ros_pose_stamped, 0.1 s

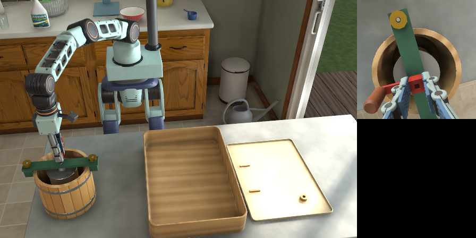R 669 -252 238, 0 0 -100, 100 -2 0, 23. Base. Camera 1631 30 1092, -79 11 -61, 14 99 0
pose: {position: {x: 0.6692, y: -0.2517, z: 0.2378}, orientation: {x: -0.714, y: -0.700, z: -0.003, w: 0.000}}
gripper: {position: 0.0230}
base: {forward: 0.0000, left: 0.0000, turn_left: 0.000}

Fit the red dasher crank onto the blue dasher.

pose: {position: {x: 0.6692, y: -0.2522, z: 0.2293}, orientation: {x: -0.714, y: -0.700, z: -0.003, w: 0.000}}
gripper: {position: 0.0001}
base: {forward: 0.0000, left: -0.0001, turn_left: 0.000}
